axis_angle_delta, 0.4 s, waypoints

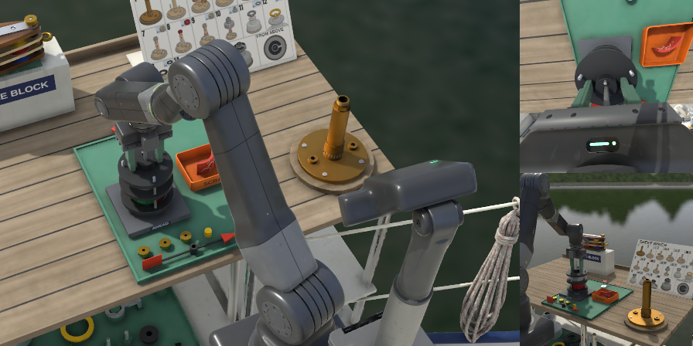R 576 88 162, 0 0 -100, 0 -100 0, 52. Base. Camera -601 515 1580, 56 -34 -76, -46 -89 6

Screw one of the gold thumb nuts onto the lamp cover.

position: 0.0 0.0 6.6
base: 0.0 0.0 0.0
